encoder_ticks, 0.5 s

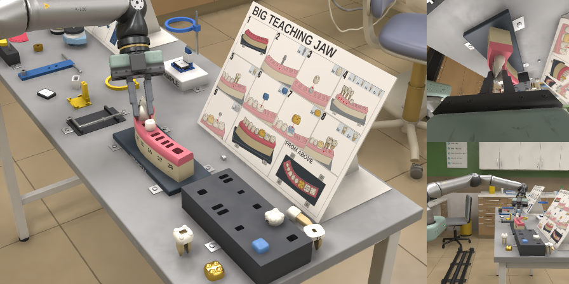R joints -42 72 -53 48 17 95 117, 638 155 91, -22 -58 -79, 94 -35 0, 19. Torso joints 536. Camera 112 -910 809, 46 69 -56, 83 -55 0
1568,2870,1442,2591,2245,3129,3383,19,536

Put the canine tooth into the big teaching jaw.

1577,2867,1442,2562,2242,3154,3384,30,536
